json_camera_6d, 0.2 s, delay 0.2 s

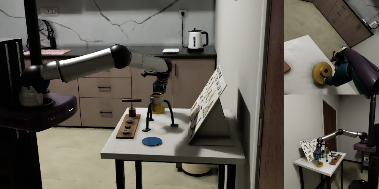R 83 29 1919, 3 96 28, -19 -27 94, 39, tips 15 13 127, 17 84 128, 5 49 100, -10 40 66, -21 39 59. Base. Camera 630, -3 -96 -28
{"arm": {"position": [0.083, 0.029, 1.919], "rotation": [-0.982, 0.077, -0.173, -0.187, -0.270, 0.945], "gripper": 0.039, "thumb": [0.015, 0.013, 0.127], "index": [0.017, 0.084, 0.128], "middle": [0.005, 0.049, 0.100], "ring": [-0.010, 0.040, 0.066], "little": [-0.021, 0.039, 0.059]}, "base": [0.000, 0.000, 0.000]}

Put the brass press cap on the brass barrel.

{"arm": {"position": [0.083, 0.029, 1.919], "rotation": [-0.982, 0.077, -0.173, -0.187, -0.269, 0.945], "gripper": 0.096, "thumb": [0.015, -0.012, 0.123], "index": [0.024, 0.106, 0.124], "middle": [0.006, 0.106, 0.125], "ring": [-0.010, 0.040, 0.065], "little": [-0.021, 0.038, 0.059]}, "base": [0.000, 0.000, 0.000]}
